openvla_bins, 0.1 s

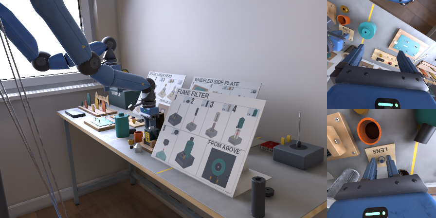R -62 108 1391, 6 97 23, -56 -15 81, 30. L -256 -100 1454, 5 97 23, -76 -11 65, 94. Base. Camera 1208, -5 -97 -23

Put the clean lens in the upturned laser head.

128 128 128 128 128 128 81 128 128 128 128 128 128 255 128 128 128
